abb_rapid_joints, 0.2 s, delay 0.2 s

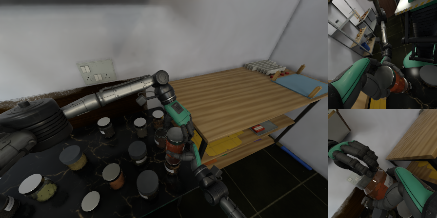R joints -13 23 -24 109 22 8 79, 438 -41 869, 42 91 -1, 91 -42 2, 69, tips 16 4 124, 20 88 125, 4 87 125, -13 88 122, -29 91 109. L joints 81 16 -80 75 111 -83 -74, 439 -47 936, -2 3 -100, 64 76 1, 64, tips 12 -11 124, 21 -91 125, 3 -89 125, -13 -83 122, -27 -84 110. Torso joints 274. Base. Head 0 36. Camera 129 0 1336, 76 0 -65, 0 -100 0
T_ROB_R: MoveAbsJ [-12.9,23.1,-24.2,109.0,22.3,7.9,78.8], vmax, fine, tool0;
T_ROB_R: g_MoveTo 69.1;
T_ROB_R: Set_thumb [15.8,3.6,124.0];
T_ROB_R: Set_index [20.3,87.9,125.3];
T_ROB_R: Set_middle [3.7,87.5,125.5];
T_ROB_R: Set_ring [-13.1,88.1,121.7];
T_ROB_R: Set_little [-28.7,90.7,108.8];
T_ROB_L: MoveAbsJ [81.3,16.5,-80.2,74.6,111.1,-83.2,-74.3], vmax, fine, tool0;
T_ROB_L: g_MoveTo 64.4;
T_ROB_L: Set_thumb [12.4,-11.0,124.3];
T_ROB_L: Set_index [21.1,-91.3,125.0];
T_ROB_L: Set_middle [3.4,-89.5,125.2];
T_ROB_L: Set_ring [-12.6,-82.8,121.7];
T_ROB_L: Set_little [-27.2,-84.4,109.6];
Set_torso [273.8];
Set_base [0.0,0.0,0.0];
Set_head [-0.1,35.5];

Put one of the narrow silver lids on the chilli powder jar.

T_ROB_R: MoveAbsJ [-12.8,23.6,-24.1,109.2,22.7,7.6,79.4], vmax, fine, tool0;
T_ROB_R: g_MoveTo 53.7;
T_ROB_R: Set_thumb [19.8,45.7,117.0];
T_ROB_R: Set_index [20.5,64.7,123.3];
T_ROB_R: Set_middle [4.2,73.6,123.5];
T_ROB_R: Set_ring [-12.8,83.1,121.7];
T_ROB_R: Set_little [-29.2,88.6,109.8];
T_ROB_L: MoveAbsJ [86.6,-2.3,-87.3,50.0,113.3,-108.4,-118.3], vmax, fine, tool0;
T_ROB_L: g_MoveTo 49.7;
T_ROB_L: Set_thumb [18.4,-47.7,115.3];
T_ROB_L: Set_index [20.1,-64.1,123.0];
T_ROB_L: Set_middle [4.6,-75.6,123.1];
T_ROB_L: Set_ring [-12.6,-82.6,121.7];
Set_base [0.0,-0.1,0.0];
